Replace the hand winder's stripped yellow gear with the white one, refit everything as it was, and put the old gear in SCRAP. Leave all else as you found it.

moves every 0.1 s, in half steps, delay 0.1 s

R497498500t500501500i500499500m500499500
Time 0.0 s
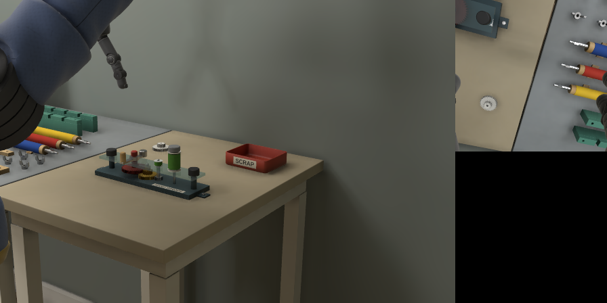C517 R413568643500600500407500537152t500408677i515590678m485590678e483459561

Rt500509500i500491500m500491500
Rt500512500i500488500m500488500
R497496497500498500500t500511499i500489499m500489499
Rt500508499i500490499m500490499
Rt500507500i500489500m500489500
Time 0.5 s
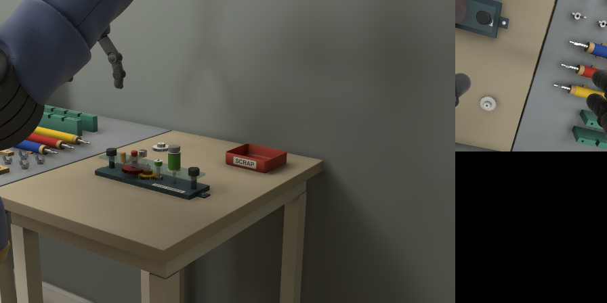C517 R413568643500600500407500536130t500422676i515575678m485575678e483459560

Rt500506500i500488500m500488500
Rt500506500i500488500m500488500
Rt500507500i500488500m500488500
Rt500508500i500488500m500488500
R494496497t500508500i500488500m500488500
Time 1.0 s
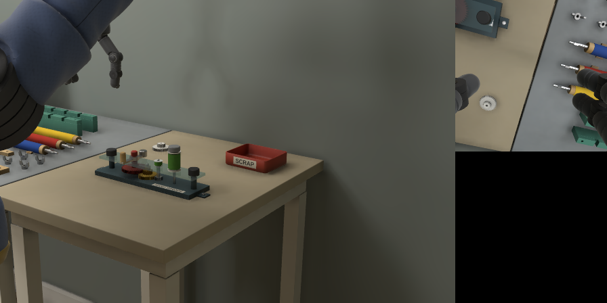C517 R413568643500600500407500536102t500433677i515557678m485557678e483459560

Rt500509500i500488500m500488500
Rt500509500i500488500m500488500
Rt500510500i500488500m500488500
Rt500510500i500488500m500488500
Rt500510500i500488500m500488500
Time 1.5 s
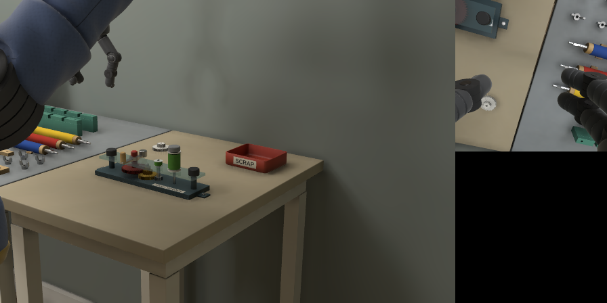C517 R412567642500600500407500536069t500447677i515539678m485539678e483459560

Rt500512500i500495500m500495500 B499503495
Rt500512500i500495500m500495500 B496509482
Rt500512500i500497500m500497500 B492518465
Rt500504500i500499500m500499500 B489526450
Rt500507498i500492498m500492498 B488532440
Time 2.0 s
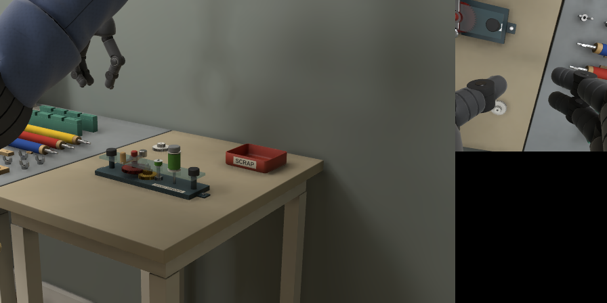C517 R419567635500600500411500545045t500463677i515531678m485531678e481459547

Rt500504500i500499500m500499500 B487535434
Rt500508498i500495499m500495499 B487535434
Rt500516496i500490497m500490497 B488532440
Rt500502500i500499500m500499500 B490526451
Rt500496502i500505502m500505502 B492518466
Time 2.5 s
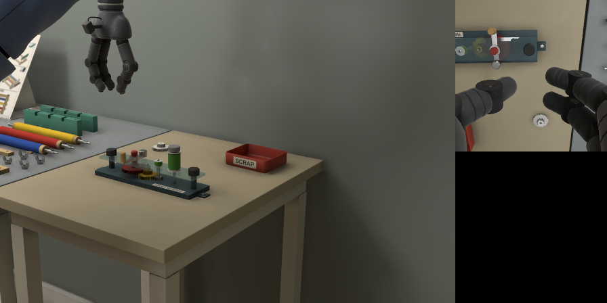C517 R432567617500600500423500564023t500476674i515522676m485522676e474459517

Ri500508502m500508502 B496509482
hold
hold
hold
hold
